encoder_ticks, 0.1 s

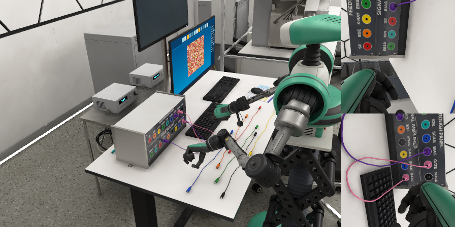R joints 29 40 -63 118 -10 -85 29, 444 -161 110, 27 -58 -77, 92 39 3, 8, tips 18 31 106, 18 64 108, 6 43 75, -10 40 66, -22 39 60. L joints 19 54 -53 118 -13 -75 32, 449 281 99, 26 66 -70, -94 32 -5, 9, tips 18 -30 107, 18 -64 108, 6 -43 74, -10 -40 66, -22 -39 59. Torso joints 374. Base. Camera -37 1357 1031, 41 -78 -48, -90 -43 -6
2380,2503,1333,3386,1937,1084,2383,8,18,31,106,18,64,108,6,43,75,-10,40,66,-22,39,60,2269,2662,1439,3390,1900,1195,2408,9,18,-30,107,18,-64,108,6,-43,74,-10,-40,66,-22,-39,59,374,0,0,2048

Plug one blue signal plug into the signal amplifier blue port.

2351,2475,1336,3376,1889,983,2439,8,17,31,106,18,64,108,6,43,74,-10,40,67,-21,39,60,2257,2643,1454,3372,1908,1130,2434,9,18,-30,107,18,-64,107,6,-44,74,-10,-40,66,-21,-39,59,374,0,0,2048
